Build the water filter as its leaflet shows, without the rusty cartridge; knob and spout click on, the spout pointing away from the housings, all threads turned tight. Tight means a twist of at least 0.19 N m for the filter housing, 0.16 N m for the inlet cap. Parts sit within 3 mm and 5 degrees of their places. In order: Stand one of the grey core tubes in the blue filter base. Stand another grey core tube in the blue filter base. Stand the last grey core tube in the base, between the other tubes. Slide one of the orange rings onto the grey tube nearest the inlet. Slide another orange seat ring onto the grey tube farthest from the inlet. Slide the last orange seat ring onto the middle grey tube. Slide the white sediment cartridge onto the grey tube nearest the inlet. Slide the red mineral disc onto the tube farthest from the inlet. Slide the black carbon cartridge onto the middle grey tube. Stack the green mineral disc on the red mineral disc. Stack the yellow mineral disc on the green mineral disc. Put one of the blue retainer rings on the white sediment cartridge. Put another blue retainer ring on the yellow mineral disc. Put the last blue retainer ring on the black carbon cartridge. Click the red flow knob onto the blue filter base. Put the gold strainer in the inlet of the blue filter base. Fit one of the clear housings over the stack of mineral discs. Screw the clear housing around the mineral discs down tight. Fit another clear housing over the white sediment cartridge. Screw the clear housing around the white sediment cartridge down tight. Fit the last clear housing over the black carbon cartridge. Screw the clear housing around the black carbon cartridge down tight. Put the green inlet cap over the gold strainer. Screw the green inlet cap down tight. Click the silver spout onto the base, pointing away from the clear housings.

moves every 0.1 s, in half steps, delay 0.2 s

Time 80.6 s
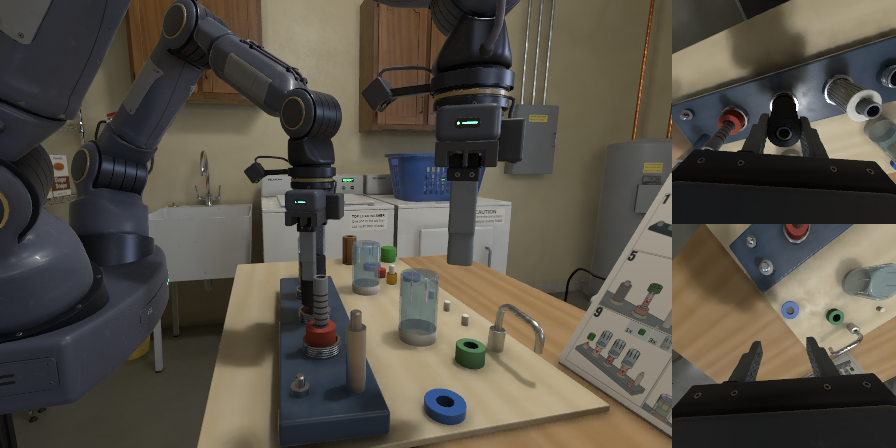C510 R530521332500600500535500594057e456434337 L491544379500600500522500598038e437444418

hold
hold
L498498501500500500520
hold
hold
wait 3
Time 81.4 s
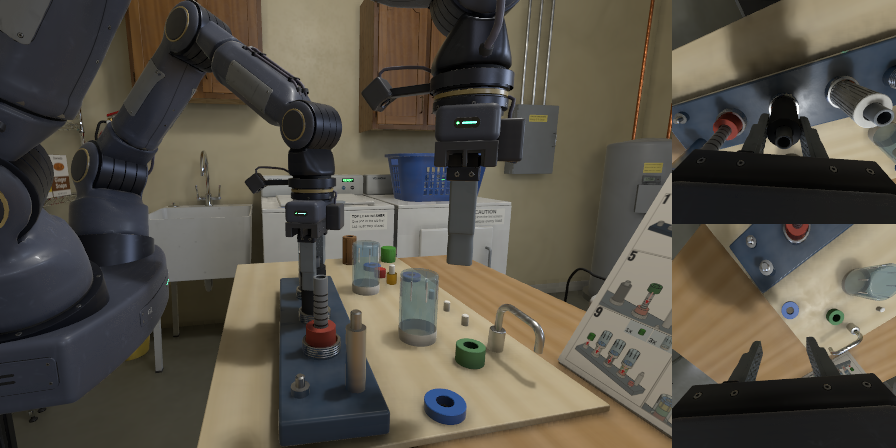C510 R530521332500600500535500594057e456434337 L491545379500600500522500598049e438444418

L498484501
L498456501
R501506511 L497424503
R511522526 L496394507500496500500
R524542548 L497386526500490500500
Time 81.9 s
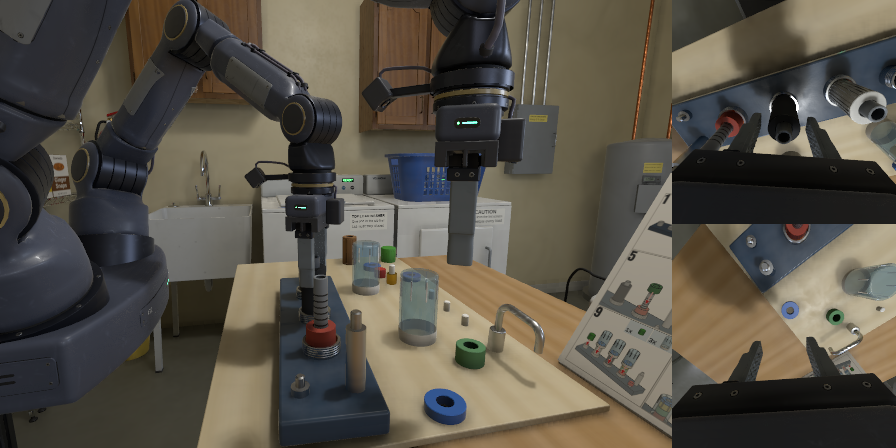C510 R530521332500600500535500594057e457435338 L491540379500600500522500598058e435441420

R533560566 L495396553500480500500
R539572576 L494424579500468500500
R540574578 L492458600500458500500
R540576578 L491486610499452502500
R537578573 L492504616499452502500
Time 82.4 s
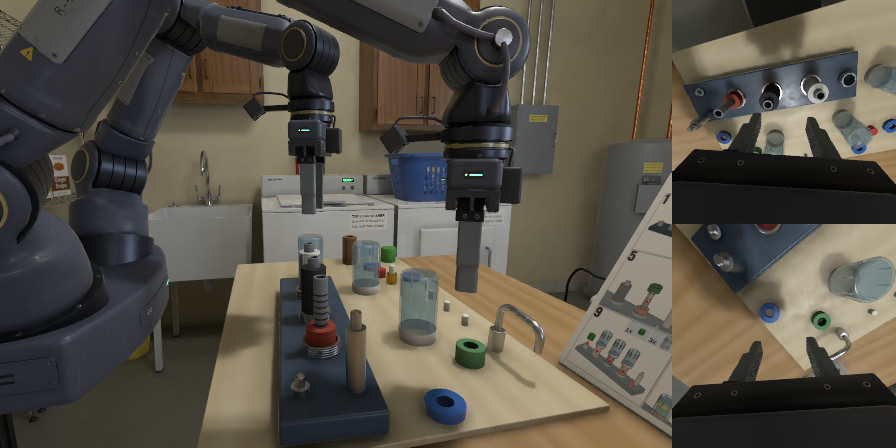C510 R537534344500600500535500594057e466442345 L491517389501600500508500600058e426433428

R528572556 L492512614500454500500
R514560531 L490514614502452501500
R505540512 L490514614502452501500
R499518502 L493514612500452500500
R498502499 L493516612500452500500
